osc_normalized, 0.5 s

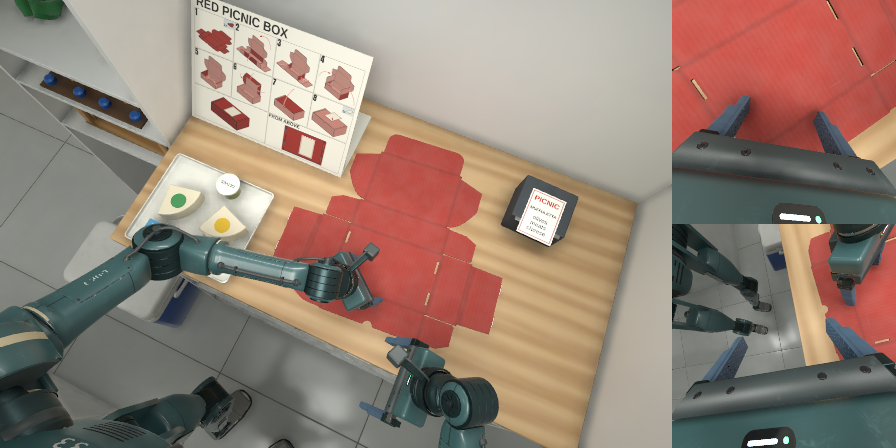R 444 -129 143, -23 47 -85, 92 38 -4, 110. L 569 24 18, 45 -14 -88, -30 -95 0, 90. Base. Camera 376 -84 967, 23 25 -94, 73 -68 0

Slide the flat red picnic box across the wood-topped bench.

[0.000, 0.000, 0.000, 0.000, 0.000, 0.000, -1.00, -0.152, -0.089, -0.019, -0.002, -0.002, -0.064, -0.63, 0.000, 0.000, 0.000]
